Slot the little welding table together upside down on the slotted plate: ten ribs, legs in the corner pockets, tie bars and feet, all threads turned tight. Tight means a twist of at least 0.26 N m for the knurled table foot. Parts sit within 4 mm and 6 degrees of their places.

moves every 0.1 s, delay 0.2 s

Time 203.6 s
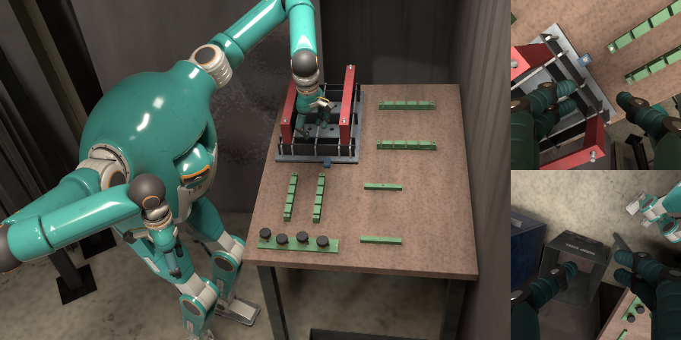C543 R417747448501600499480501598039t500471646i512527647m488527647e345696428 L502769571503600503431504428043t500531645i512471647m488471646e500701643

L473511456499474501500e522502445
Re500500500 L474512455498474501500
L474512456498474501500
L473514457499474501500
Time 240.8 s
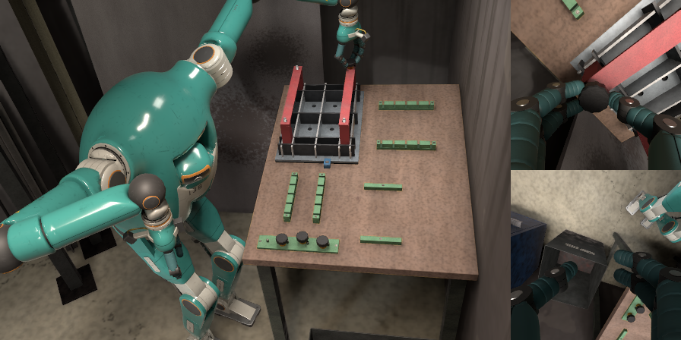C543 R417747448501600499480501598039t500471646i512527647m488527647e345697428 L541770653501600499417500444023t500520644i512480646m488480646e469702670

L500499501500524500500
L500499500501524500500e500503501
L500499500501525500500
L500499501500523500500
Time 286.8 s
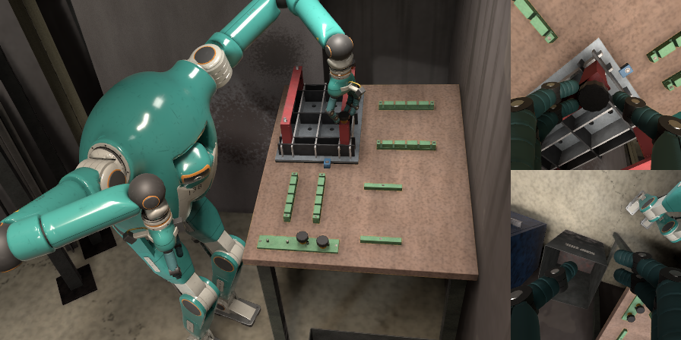C543 R417747448501600499480501598039t500471646i512527647m488527647e345696428 L527769586500600499423500436036t500527645i512474647m488474647e493700652

hold
Li500505500m500505500
Lt500496500i500500499m500505500
Lt500498500i500499500m500501500
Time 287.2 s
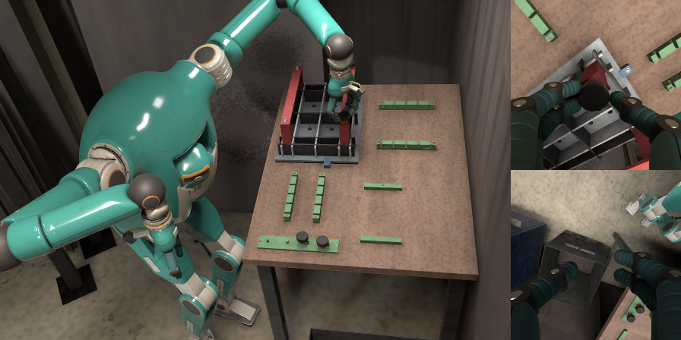C543 R417747448501600499480501598039t500471646i512527647m488527647e345696428 L527769586500600499423500436029t500523645i512477647m488477647e493700652

Lt500488496i500511497m500509497
Lt500479491i500520494m500517494
Lt500477489i500521492m500520492
Lt500477490i500520493m500520493
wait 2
L500499500500510500500
L500499500500521500500
L500499500500525500500t500476488i500521492m500520492
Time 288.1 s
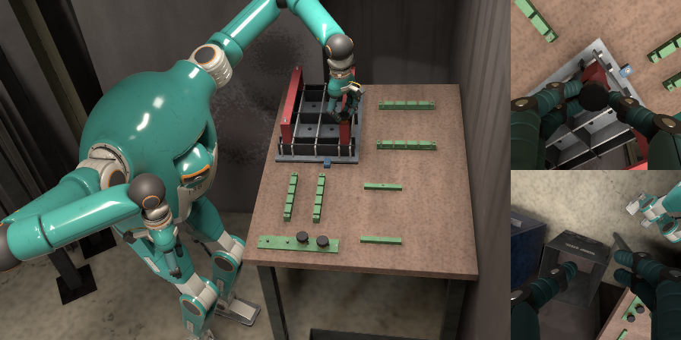C543 R417747448501600499480501598039t500471646i512527647m488527647e345696428 L527769586500600499422500438023t500520645i512479646m488480646e493700652

L500500499500524500500t500473487i500524491m500522491
L500499499500519500500t500470484i500526489m500525489e499496499
L500500500500498500500t500469483i500528489m500526489
hold
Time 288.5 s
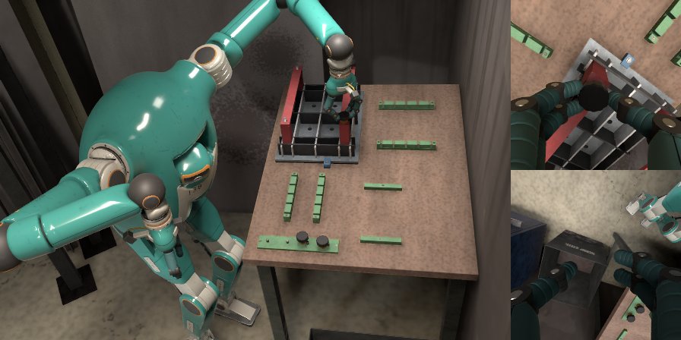C543 R417747448501600499480501598039t500471646i512527647m488527647e345696428 L527769586501600499407500464023t500520645i512479646m488480646e493700652

Li500527489
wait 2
Lt500473487i500523491m500522491
L500501500t500488496i500510497m500510497
L500500500t500501500i500499500m500499500
Lt500502500i500498500m500498500
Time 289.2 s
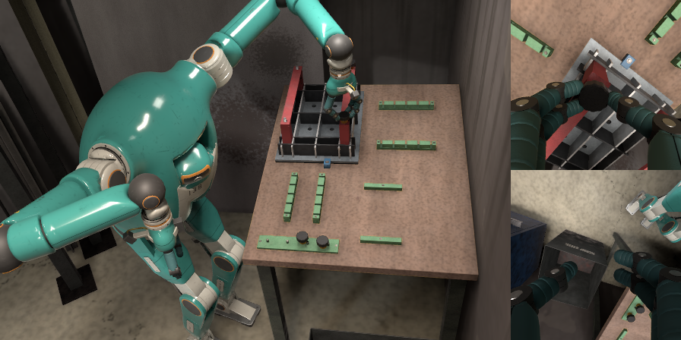C543 R417747448501600499480501598039t500471646i512527647m488527647e345696428 L527769586501600499407501462024t500520645i512478646m488480646e492699652

L500499500t500503500i500497500m500497500
L500496500t500503500i500497500m500497500
L500489500t500507500i500493500m500492500
L499482498500499500500i500495500
L495479490500495500500m500496500
L491481480500490500500t500502500
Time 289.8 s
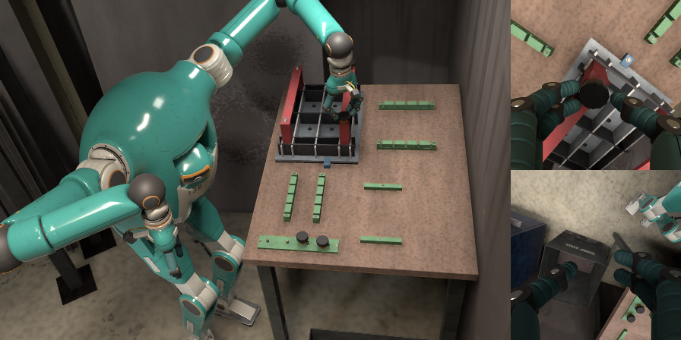C543 R417747448501600499480501598039t500471646i512527647m488527647e345696428 L527767586501600499407500462034t500526645i512474647m488475647e492699652

L485486468500484500500
L480492460500480500500
L478497455500478500500
L477500454500476500500e521491464
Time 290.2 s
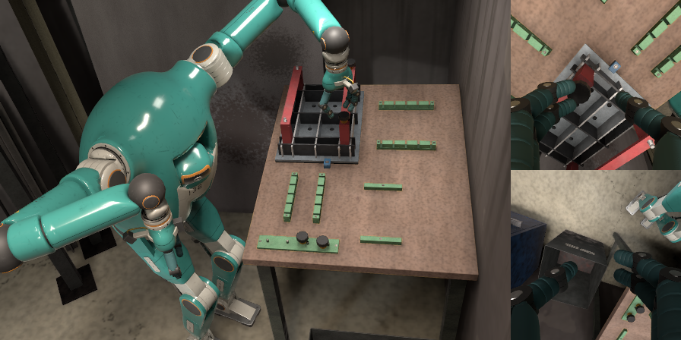C543 R417747448501600499480501598039t500471646i512527647m488527647e345696428 L522759578501600499414500449042t500530645i512470647m488471647e495697648

L477503454500476500500
L477504455500476500500
L477505454499476500500
L478506455499477500500
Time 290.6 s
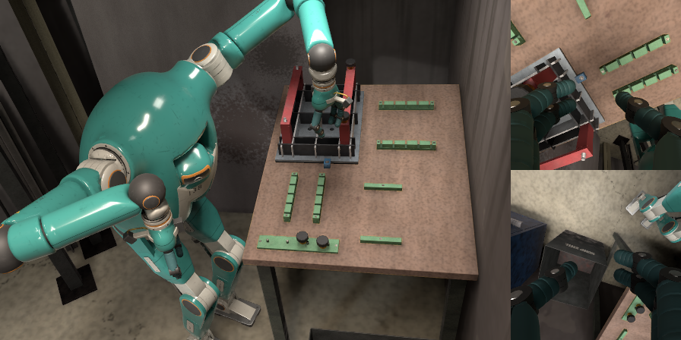C543 R417747448501600499480501598039t500471646i512527647m488527647e345697428 L512759559501600501436501423042t500530645i512470647m488471647e504694633

L479507458500478500500e511495455
L482507463500480500500e507495459
L486505472499485500500e504497469
L490504481499490501500e502499480
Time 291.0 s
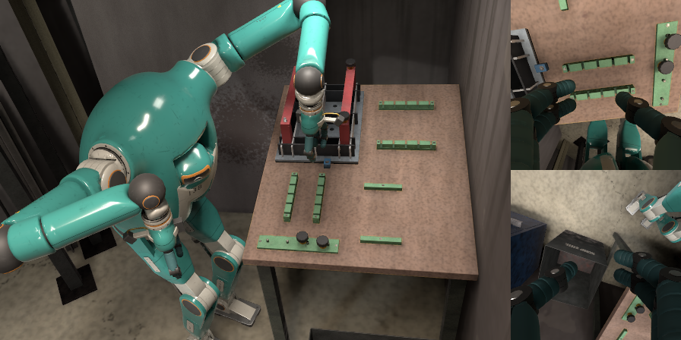C543 R417747448501600499480501598039t500471646i512527647m488527647e345696428 L503761542500600501462501407042t500530645i512470647m488471647e510692613

L496502491
L499501498500499500500
hold
hold
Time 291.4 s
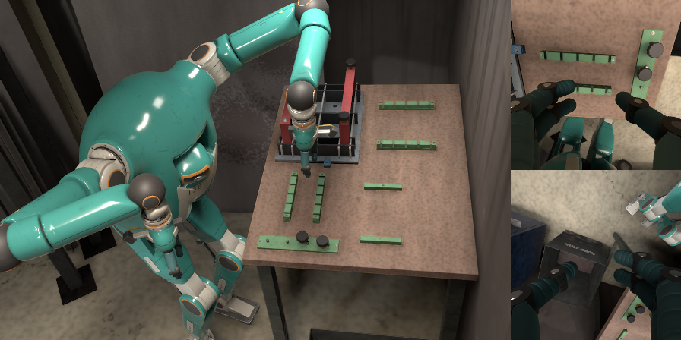C543 R417747448501600499480501598039t500471646i512527647m488527647e345696428 L497763531500600501482501402042t500530645i512470647m488471647e511691603

L500500500 B500498503
B501493513
B503485527
B505478541
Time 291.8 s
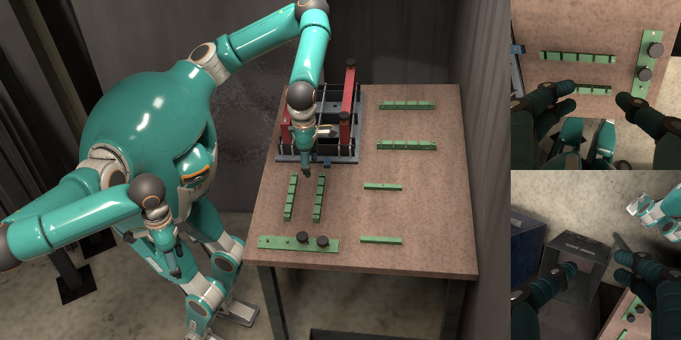C543 R417747448501600499479501598039t500471646i512527647m488527647e345696428 L497763531500600501482501402042t500530645i512470647m488471647e511691603

B506473550
B507469556
B507468557
B507470555
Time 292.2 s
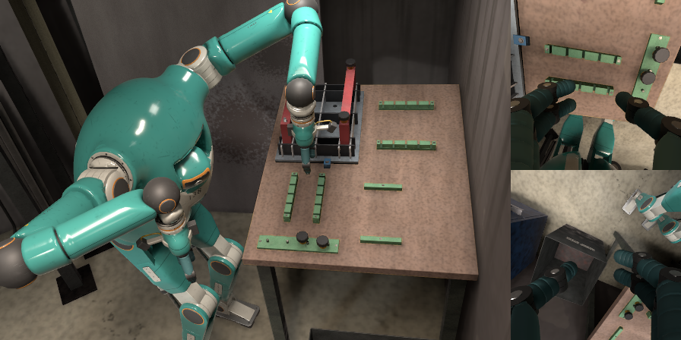C543 R427747443501600499469501595039t500471646i512527647m488527647e357696415 L496763535500600501493501400042t500530645i512470647m488471647e502691607

B506474549
B504479540
B503485528
B501493513
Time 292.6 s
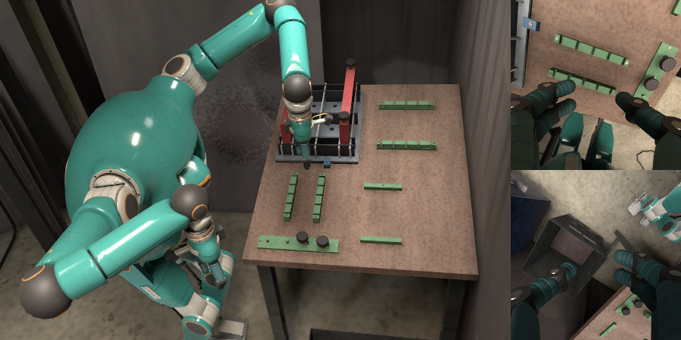C543 R441747437501600500453501588039t500471646i512527647m488527647e378696399 L495763539500600501510501400042t500530645i512470647m488471647e489691612

hold
hold
hold
hold
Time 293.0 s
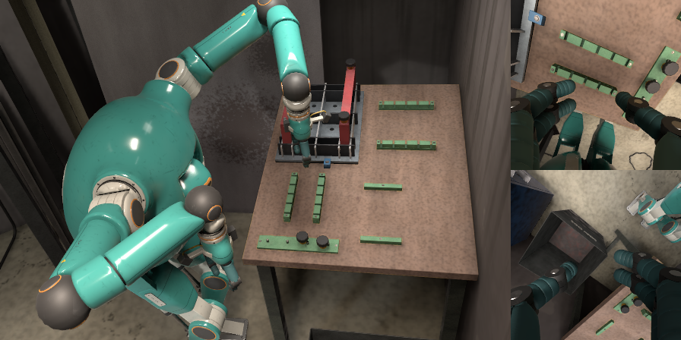C543 R446747436501600500449501586039t500471646i512527647m488527647e385696394 L494763541500600501515501401042t500530645i512470647m488471647e484691613

hold
hold
hold
L499505492
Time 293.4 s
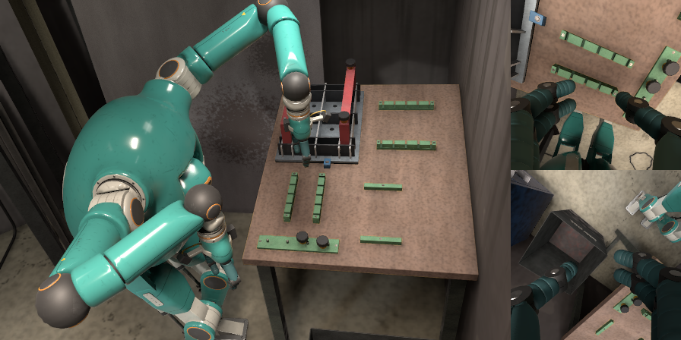C543 R446747437501600500449501586039t500471646i512527647m488527647e384696394 L494763541500600501515501401042t500530645i512470647m488471647e484691613

L497511483
L496518473500499500500
L495523465500498500500
L494527461500495500500
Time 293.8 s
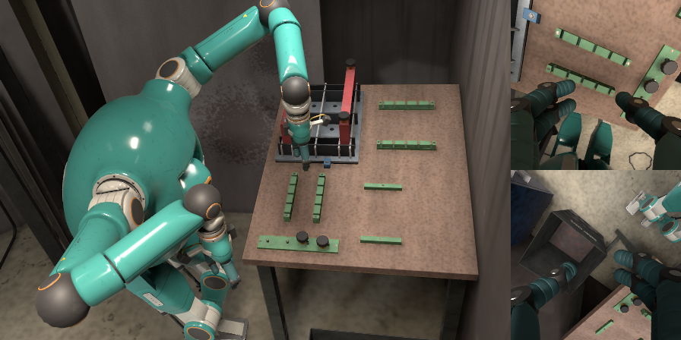C543 R446747437501600500449501586039t500471646i512527647m488527647e384696394 L493765538499600501515501401042t500530645i512470647m488471647e486692610

L494529459499490499500e511511457
L493530459499487499500
L493531461499485500500
L494533465499485500500
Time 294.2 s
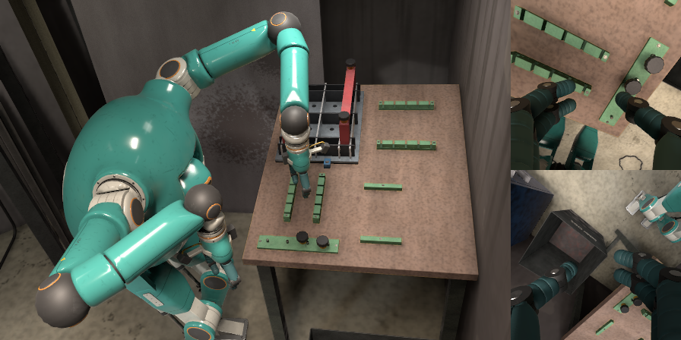C543 R446747437501600500449501586039t500471646i512527647m488527647e384695394 L491775523499600501521501402042t500530645i512470647m488471647e491697592

L496530471499487499500
L497524480499490499500
L498518489499494500500
L499510496
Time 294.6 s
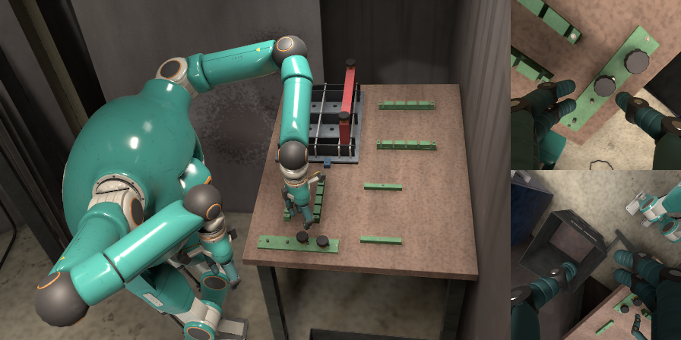C543 R446747437501600500449501586039t500471646i512527647m488527647e384695395 L488789507500600501541501409042t500530645i512470647m488471647e493706575

hold
hold
L501505500
L502510500500500499500
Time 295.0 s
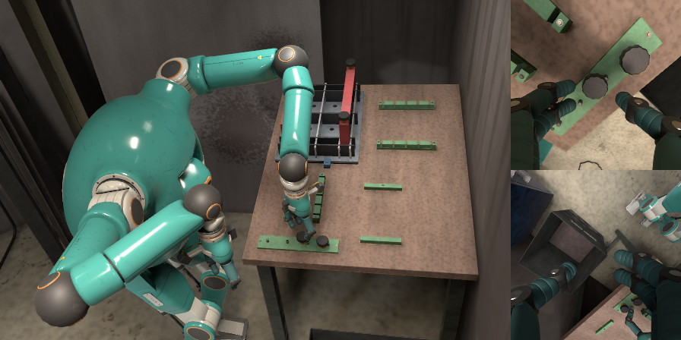C543 R446747437501600500449501586039t500471646i512527647m488527647e384695394 L487795503500600500548500412042t500530645i512470647m488471647e493709572

L501512500
L500511500
L500510500
L500508500
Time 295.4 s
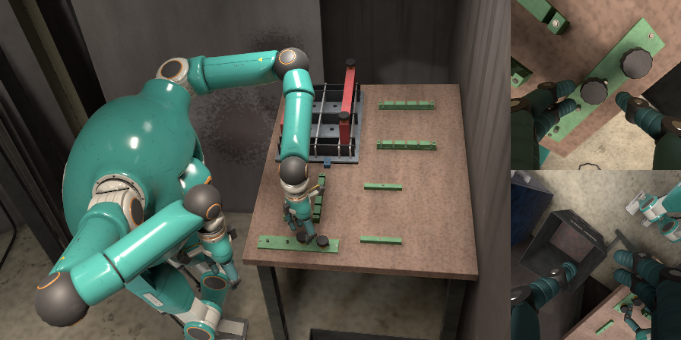C543 R446747437501600500449501586039t500471646i512527647m488527647e384695394 L488799503501600500548499412042t500530645i512470647m488471647e493711571

L500505500
hold
hold
Lt500497501i500504500m500504500
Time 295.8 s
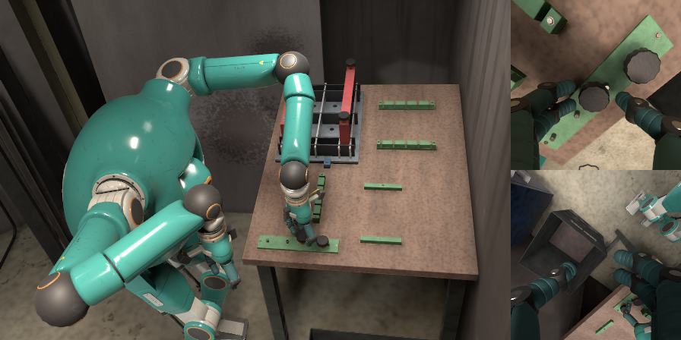C543 R446747437501600500449501586039t500471646i512527647m488527647e384695394 L488802503501600500548499412042t500530645i512470647m488471647e493713571

Lt500496501i500505500m500505500
Lt500496500i500505500m500505500
Lt500495500i500505500m500505500
Lt500494500i500505500m500505500
Lt500495500i500505500m500505500
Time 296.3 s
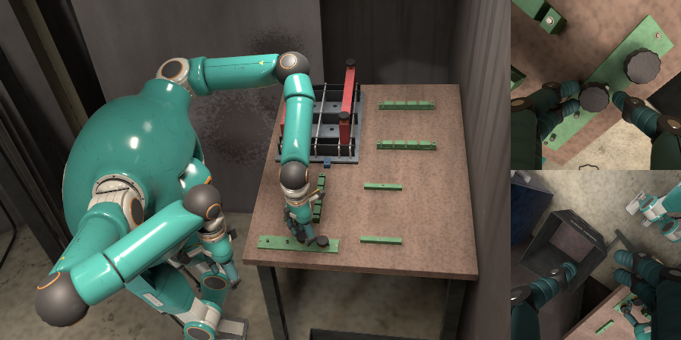C543 R446747437501600500449501586039t500471646i512527647m488527647e384695394 L488802503501600500548499412034t500526646i512475647m488476647e493713571

Lt500499500i500505500m500501500
Lt500493498i500504499m500505499
Lt500480492i500514495m500515495
Lt500469485i500522491m500524491
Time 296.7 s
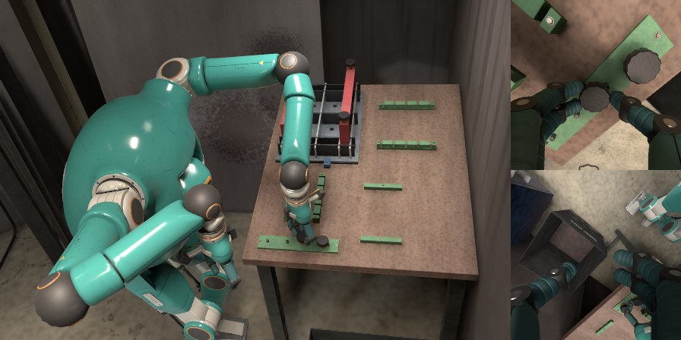C543 R446747437501600500449501586039t500471646i512527647m488527647e384695394 L488802503501600500548499412028t500523646i512479647m488478647e493713571

Lm500523490
L500496500i500523491m500524490
L500491500
L500485500
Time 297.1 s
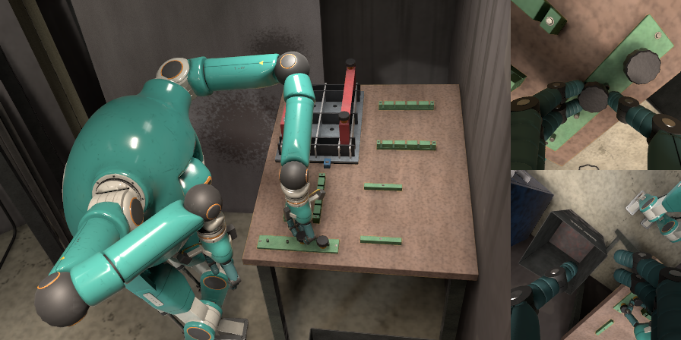C543 R446747437501600500449501586039t500471646i512527647m488527647e384695394 L488802503501600500548499412023t500520645i512480647m488479647e493713571

L500482500
L500487500
hold
Lt500469484i500526489m500527488
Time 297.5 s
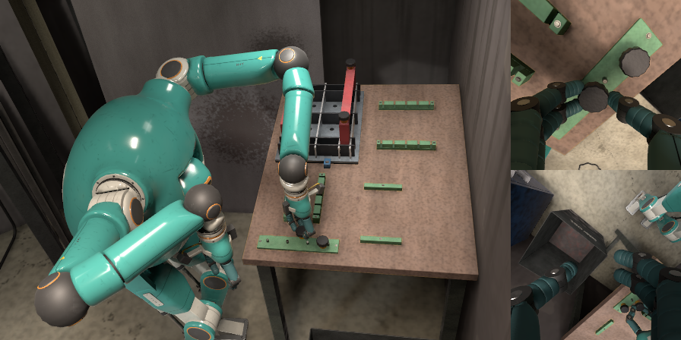C543 R446747437501600500449501586039t500471646i512527647m488527647e384695394 L488797503501600500548499412023t500520645i512480647m488479647e493710572

hold
L500499500500499500500
L500493502500494500500
L500487506500487500500e499487506
L500481515500479500500e498480514
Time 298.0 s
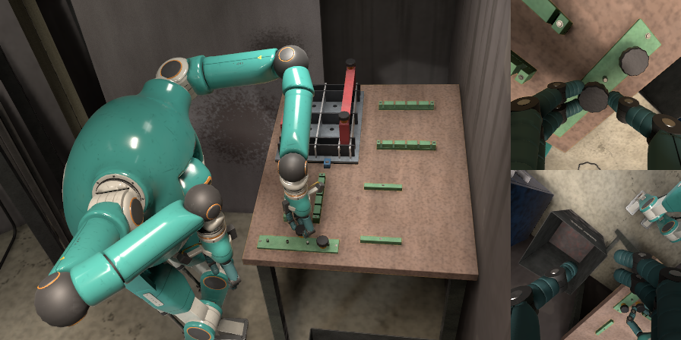C543 R446747437501600500449501586039t500471646i512527647m488527647e384695394 L487795503500600500550499413023t500520645i512480646m488479647e493709572

L498477524500473500500
L498474532500469500500
L497475538500467501500
L497476543500466501500t500468483i500527488m500528488
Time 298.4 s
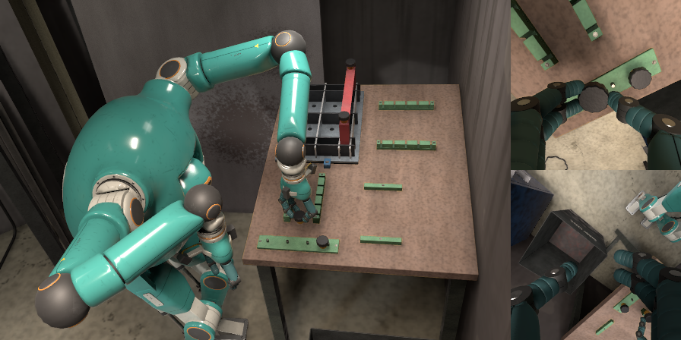C543 R446747437501600500449501586039t500471646i512527647m488527647e384696394 L487786511501600500576499435023t500520645i512480646m488479647e493702579

L497477545500466500500
L497479546500466500500e483479545
L496480546501466501500
L496481547501466501500
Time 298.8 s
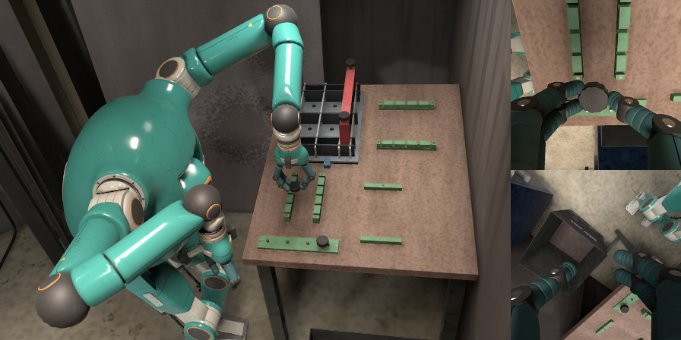C543 R446747437501600500449501586039t500471646i512527647m488527647e384696394 L486776530501600499598499481023t500520645i512480646m488479647e489693598

L497482548500466500500
L497483548500466500500
L496484549500466501500
L496486548501466501500
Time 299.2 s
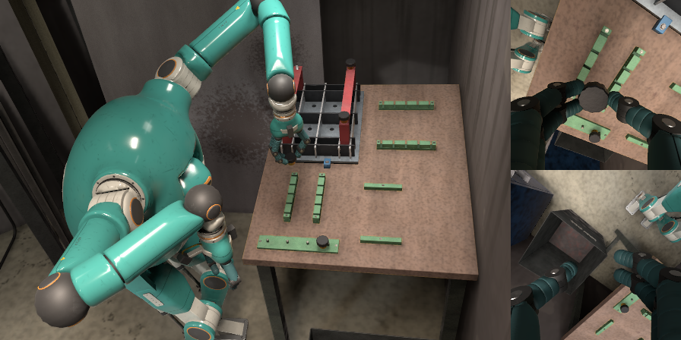C543 R446747437501600500449501586039t500471646i512527647m488527647e384695394 L485769548501600499597500526023t500520645i512480646m488479647e479687619

L496487547501466500500
L497489546501466500500
L497491545500466500500
L497494543500466500500
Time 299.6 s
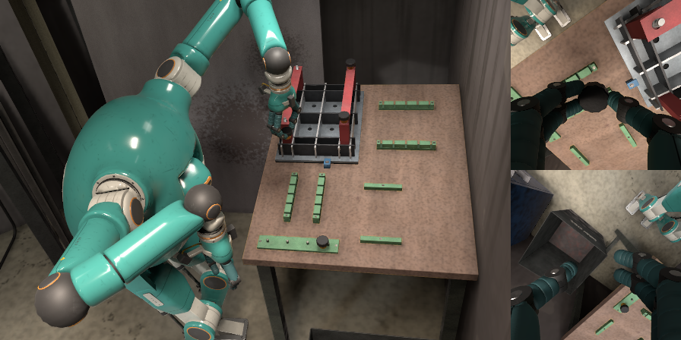C543 R446747437501600500449501586039t500471646i512527647m488527647e384695394 L484762572500600499566501575023t500520645i512480646m488479647e464688640

L497498540501467501500
L498502533501469501500
L498506525500472500500
L498508515500479500500
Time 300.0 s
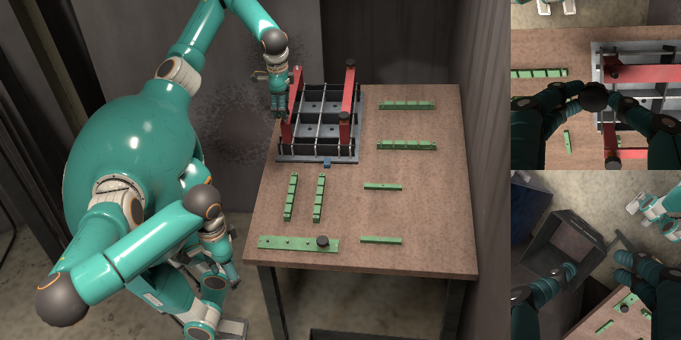C543 R446747437501600500449501586039t500471646i512527647m488527647e384695394 L483760590500600499521501598023t500520645i512480646m488479647e448694654

L499509507501486500500
L500506503501493500500
hold
hold
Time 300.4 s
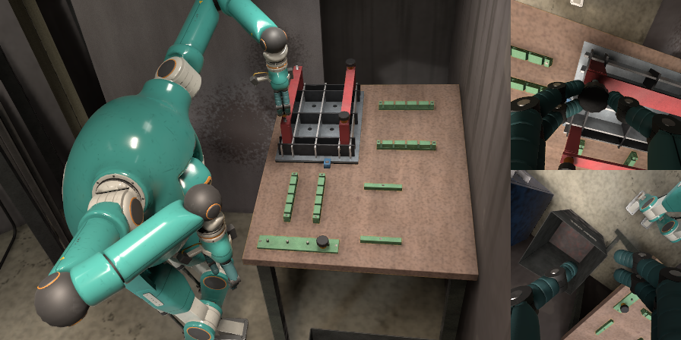C543 R446747437501600500449501586039t500471646i512527647m488527647e384695394 L483764596500600499493501600023t500520645i512480646m488479647e441697658

L501500500500499500500
L501501500500494500500
L500503500500489500500
L499505500500487499500
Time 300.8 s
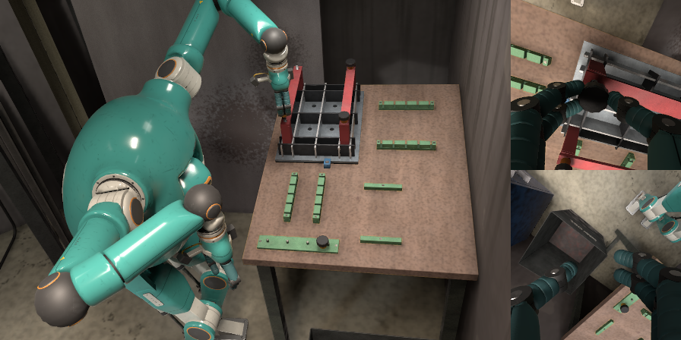C543 R446747437501600500449501586039t500471646i512527647m488527647e384695394 L483764596500600499490501599023t500520645i512480646m488479647e441697658

L500505500500488499500
L500505500500492500500
L500505500
L500505500
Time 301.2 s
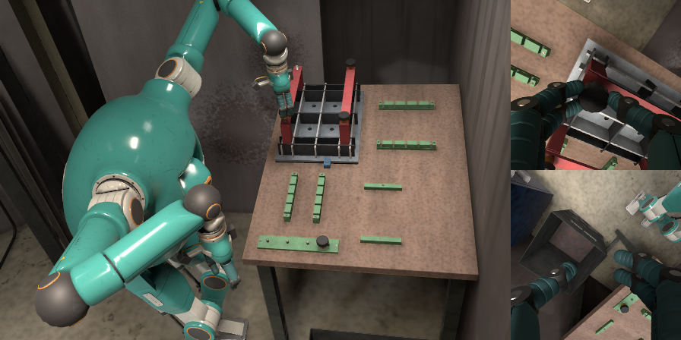C543 R446747437501600500449501586039t500471646i512527647m488527647e384695394 L483766596501600499473501596023t500520645i512480646m488479647e441698658

L500506500
L500506500
hold
L500500500
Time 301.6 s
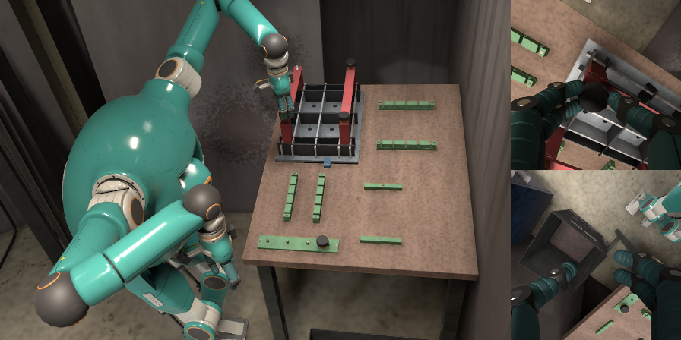C543 R446747437501600500449501586039t500471646i512527647m488527647e384695394 L483768596501600499471501596023t500520645i512480646m488480646e442698658

hold
hold
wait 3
L500500500500524500500
L500500500500547500500
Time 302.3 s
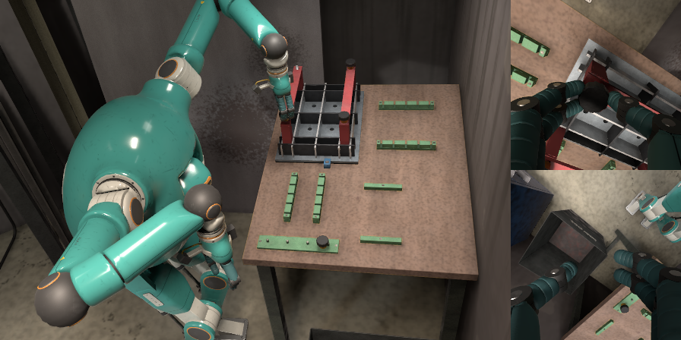C543 R446747437501600500449501586039t500471646i512527647m488527647e384695394 L483768596501600499471501596023t500520645i512480646m488480646e442698658

L501500500501555500500t500469484m500528487
L501500500501555500500
L501500499501556500500
L501500499501556500500
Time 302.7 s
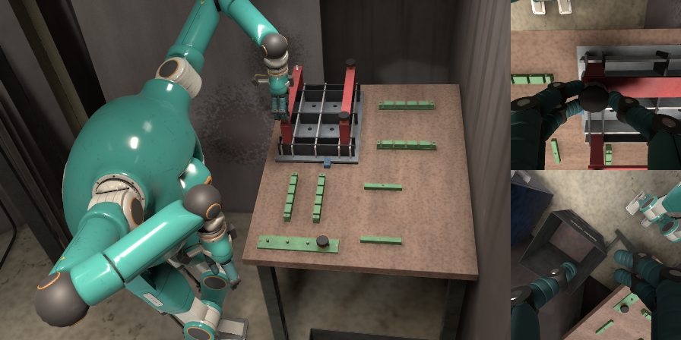C543 R446747437501600500449501586039t500471646i512527647m488527647e384695394 L483768596501600499526501597023t500520645i512480646m488480646e442698658

L500500500501555500500
L500500500500555500500
L500500499500556500500
L500500499500556499500
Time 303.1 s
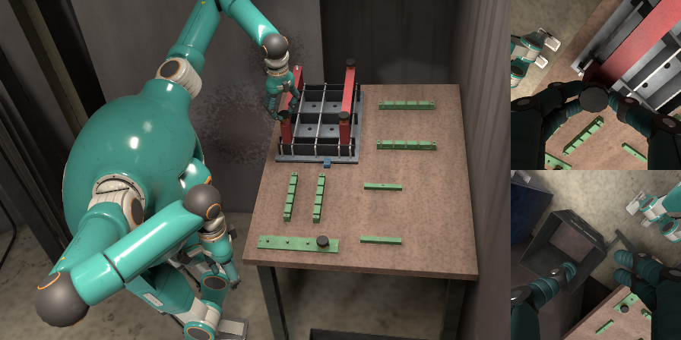C543 R446747437501600500449501586039t500471646i512527647m488527647e384695394 L483768596500600499593500536023t500520645i512480646m488480646e442698657

L500500499501555499500
L499500499501556500500
L499500499500556500500
L500500499500556500500
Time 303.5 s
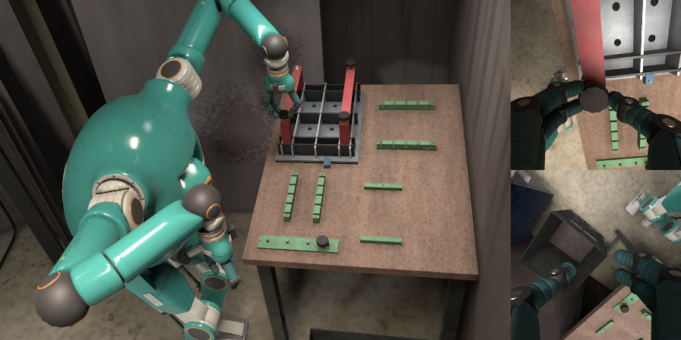C543 R446747437501600500449501586039t500471646i512527647m488527647e384695394 L483768595501600499594499465023t500520645i512480646m488480646e443698657

L499500500500555500500
L499500500500555500500
L499500500500556500500
L499500500500556500500
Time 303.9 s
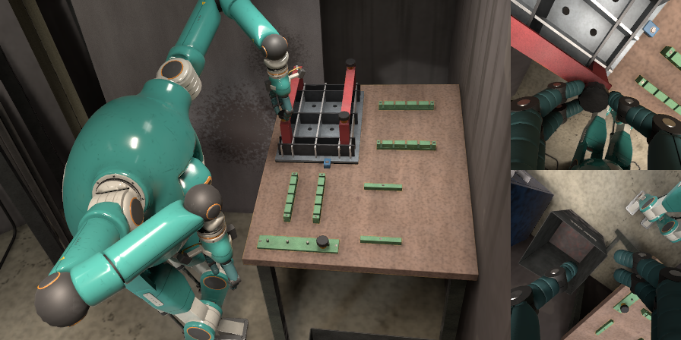C543 R446747437501600500449501586039t500471646i512527647m488527647e384695394 L483768595500600499527499404023t500520645i512480646m488480646e443698657

L499500501500556500500
L499500501500555500500
L500500501500555500500
L500500501500556500500
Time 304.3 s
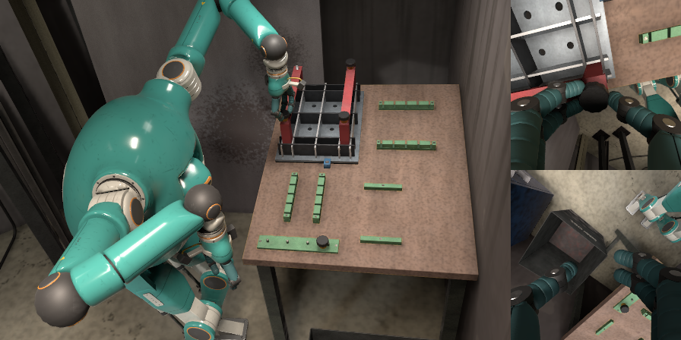C543 R446747437501600500449501586039t500471646i512527647m488527647e384695394 L483768595501600499446500416023t500520645i512480646m488480646e442698658

L500500501500556500500
L500500501500556500500
L500500501500556501500
L500501501501555501500t500476489i500521491m500521491
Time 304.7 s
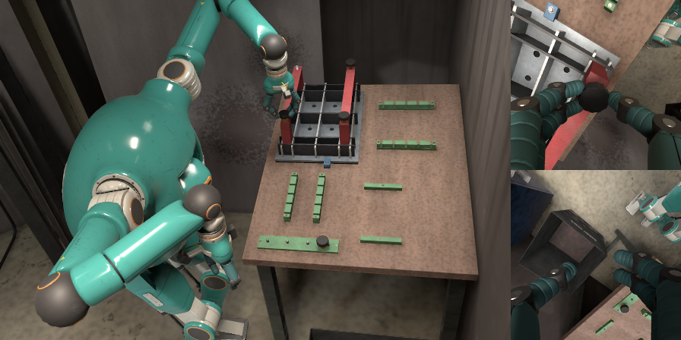C543 R446747437501600500449501586039t500471646i512527647m488527647e384695394 L483768595501600499404501473023t500520645i512480646m488480646e442698658

L501501501501556500500t500491497i500507498m500508498
L501500501500552500500t500501500i500499500m500499500
L500500500500531500500t500502500i500498500m500498500
L500501500500506500500t500502500i500497500m500497500
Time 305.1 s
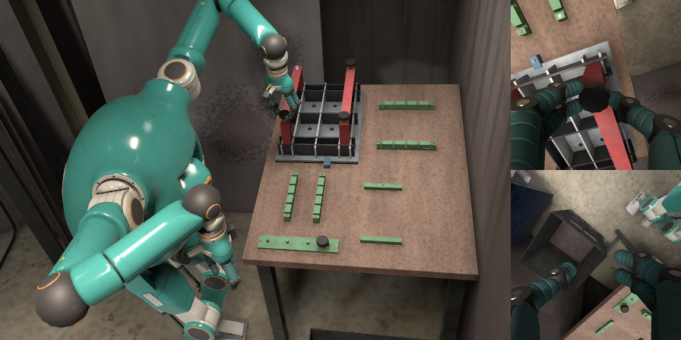C543 R446747437501600500449501586039t500471646i512527647m488527647e384695394 L483768596501600499416501554024t500521645i512480646m488480646e442699658

L500501500500478500500t500503500i500496500m500496500
L500500500500455500500
L500500499500446500500
L500500499500445500500t500501500
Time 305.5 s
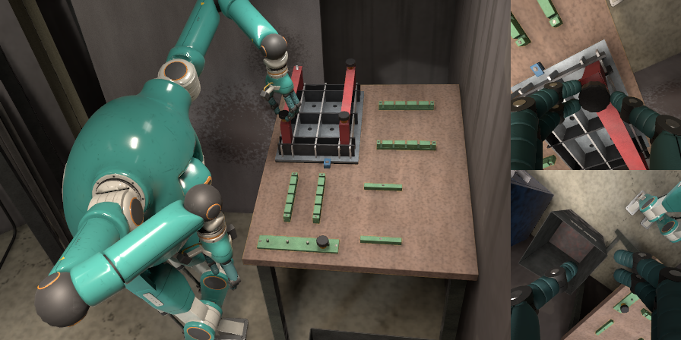C543 R446747437501600500449501586039t500471646i512527647m488527647e384695394 L483769596501600499418501557032t500525645i512476646m488476646e442699658

L499500499499444500500t500501500i500499500
L499500499499445500500t500501500
L500500500500445500500t500501500e499497499
Re500500500 L501500500500444500500
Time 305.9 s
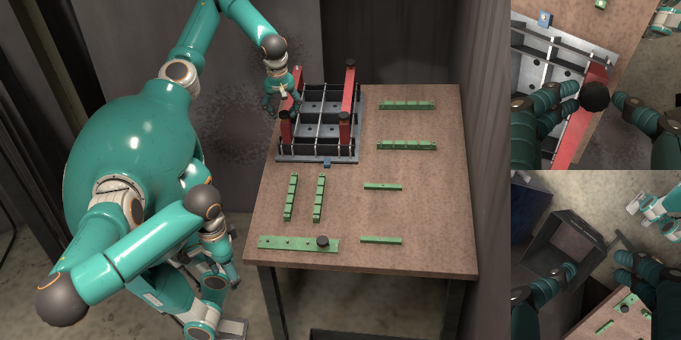C543 R446747437501600500449501586039t500471646i512527647m488527647e384695394 L483768595501600499403500477035t500526645i512474646m488474647e442699658

L501499499500444500500
L500501499500445500500
L501499499500445499500
L500500500499445500500
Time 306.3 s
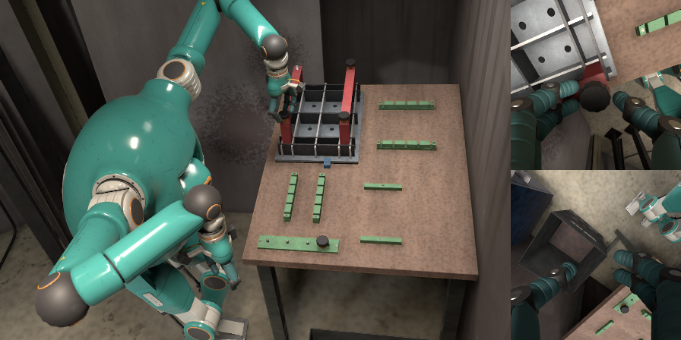C543 R446747437501600500449501586039t500471646i512527647m488527647e384695394 L483769595500600499451499413036t500527645i512474646m488474647e442699658

L500501500499444500500
L501500500500444500500e500497499
Re500500500 L501500500500445500500
L501499500500445500500
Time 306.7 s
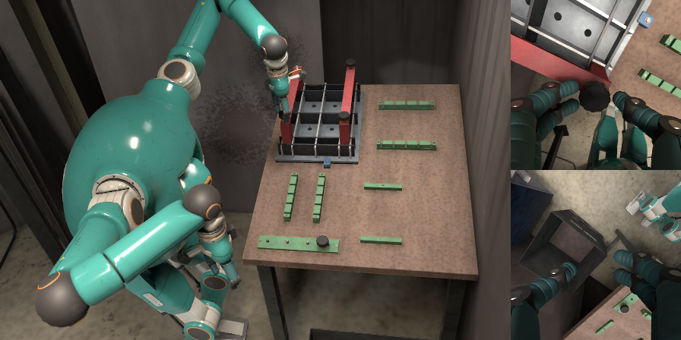C543 R446747437501600500449501586039t500471646i512527647m488527647e384695394 L483769595501600499532499405036t500527645i512474646m488474647e442699658

L500501501500444501500
L501499501500444500500
L500500500500445500500
L500500500500445500500
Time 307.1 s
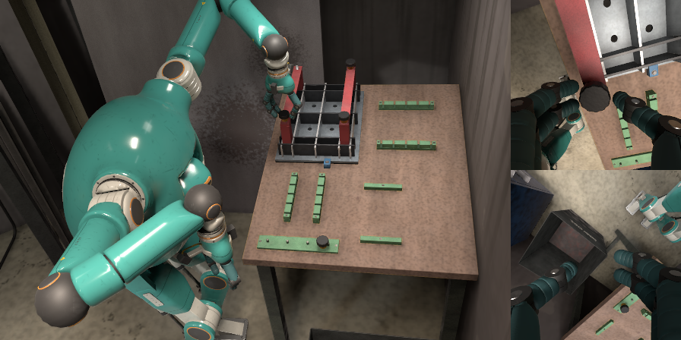C543 R446747437501600500449501586039t500471646i512527647m488527647e384695394 L483768595500600499587499451036t500527645i512474646m488474647e443698657

L500500501500445500500
L500501501500444500500
L500500501500445499500
L500500500499445499500
